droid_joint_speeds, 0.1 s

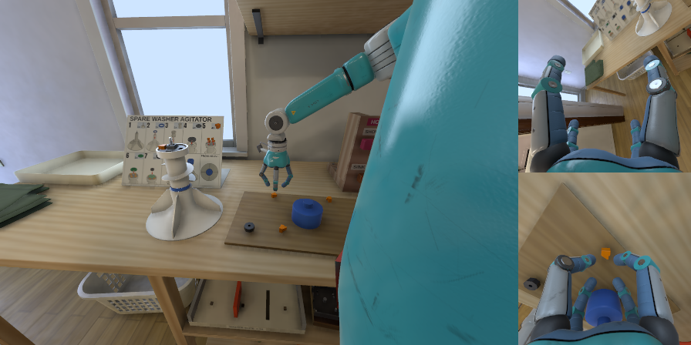R joints 36 85 -67 91 -93 57 -11, 369 -549 71, 1 -1 -100, -89 -45 0, 39, tips 0 -26 123, 26 0 123, 0 27 123, -26 0 123. L joints 0 100 22 143 -94 38 -69, 382 254 457, 70 -53 -48, -66 -73 -15, 126, tips 0 73 123, 73 0 123, 0 -73 123, -73 0 123. Torso joints 543. Base. Head -57 26. Camera 126 -77 369, 50 -75 -43, -83 -55 0

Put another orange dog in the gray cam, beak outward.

[0.03, -0.24, -0.04, -0.36, 0.09, 0.17, -0.10, 0.69, 0.000, 0.000, 0.000, 0.000, 0.000, 0.000, 0.000, 0.000, 0.000, 0.000, 0.000, 0.000, 0.00, 0.01, -0.01, -0.01, 0.00, -0.01, 0.00, 0.00, 0.000, 0.000, 0.000, 0.000, 0.000, 0.000, 0.000, 0.000, 0.000, 0.000, 0.000, 0.000, 0.000, 0.000, 0.000, 0.00, 0.00, 0.00]
